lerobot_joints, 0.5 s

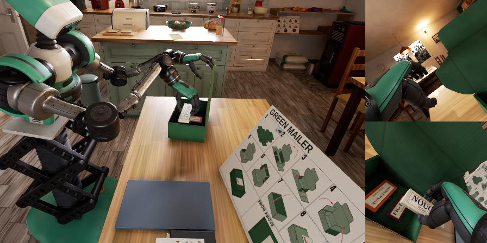R joints 85 19 -66 91 39 -96 67, 600 -17 934, -1 -1 -100, 99 -15 0, 39, tips 15 19 124, 21 73 126, 4 73 125, -12 72 122, -27 69 109. L joints 42 38 -10 98 48 -38 -1, 698 266 1000, 68 -21 -70, -68 19 -71, 65, tips 15 -6 124, 21 -87 126, 4 -87 125, -12 -87 122, -27 -88 110. Torso joints 190. Base. Camera 570 -871 1400, 1 85 -52, 100 0 3
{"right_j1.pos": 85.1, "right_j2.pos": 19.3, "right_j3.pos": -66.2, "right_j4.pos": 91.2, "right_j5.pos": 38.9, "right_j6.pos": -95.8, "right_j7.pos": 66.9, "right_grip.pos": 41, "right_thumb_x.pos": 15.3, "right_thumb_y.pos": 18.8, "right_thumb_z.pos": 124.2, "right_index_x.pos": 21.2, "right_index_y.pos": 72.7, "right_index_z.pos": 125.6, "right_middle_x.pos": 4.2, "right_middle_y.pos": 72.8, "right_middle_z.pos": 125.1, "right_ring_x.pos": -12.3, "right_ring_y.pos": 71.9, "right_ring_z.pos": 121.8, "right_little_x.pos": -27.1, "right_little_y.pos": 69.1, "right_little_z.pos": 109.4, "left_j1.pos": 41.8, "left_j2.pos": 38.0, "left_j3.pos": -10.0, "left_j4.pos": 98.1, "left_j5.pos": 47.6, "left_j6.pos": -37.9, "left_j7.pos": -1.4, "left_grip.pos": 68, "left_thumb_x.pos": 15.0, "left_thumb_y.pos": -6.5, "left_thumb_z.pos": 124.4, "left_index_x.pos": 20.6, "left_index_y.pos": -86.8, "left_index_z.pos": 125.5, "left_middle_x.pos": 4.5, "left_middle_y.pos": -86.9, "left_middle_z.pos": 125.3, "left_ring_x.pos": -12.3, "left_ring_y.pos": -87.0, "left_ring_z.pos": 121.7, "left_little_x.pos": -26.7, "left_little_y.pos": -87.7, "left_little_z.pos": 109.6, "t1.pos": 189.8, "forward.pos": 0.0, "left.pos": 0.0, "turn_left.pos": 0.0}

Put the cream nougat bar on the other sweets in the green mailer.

{"right_j1.pos": 87.5, "right_j2.pos": 2.0, "right_j3.pos": -68.4, "right_j4.pos": 72.9, "right_j5.pos": 34.3, "right_j6.pos": -94.0, "right_j7.pos": 69.8, "right_grip.pos": 25, "right_thumb_x.pos": 15.6, "right_thumb_y.pos": 30.1, "right_thumb_z.pos": 122.3, "right_index_x.pos": 21.0, "right_index_y.pos": 66.3, "right_index_z.pos": 124.5, "right_middle_x.pos": 4.3, "right_middle_y.pos": 69.8, "right_middle_z.pos": 124.3, "right_ring_x.pos": -12.0, "right_ring_y.pos": 69.2, "right_ring_z.pos": 121.1, "right_little_x.pos": -27.1, "right_little_y.pos": 69.0, "right_little_z.pos": 109.4, "left_j1.pos": 41.7, "left_j2.pos": 37.8, "left_j3.pos": -10.0, "left_j4.pos": 98.2, "left_j5.pos": 47.4, "left_j6.pos": -38.0, "left_j7.pos": -1.3, "left_grip.pos": 68, "left_thumb_x.pos": 15.3, "left_thumb_y.pos": -7.2, "left_thumb_z.pos": 124.2, "left_index_x.pos": 20.6, "left_index_y.pos": -86.6, "left_index_z.pos": 125.5, "left_middle_x.pos": 4.5, "left_middle_y.pos": -86.9, "left_middle_z.pos": 125.2, "left_ring_x.pos": -12.8, "left_ring_y.pos": -86.9, "left_ring_z.pos": 121.7, "left_little_x.pos": -27.1, "left_little_y.pos": -89.5, "left_little_z.pos": 109.5, "t1.pos": 190.0, "forward.pos": 0.0, "left.pos": -0.1, "turn_left.pos": 0.0}
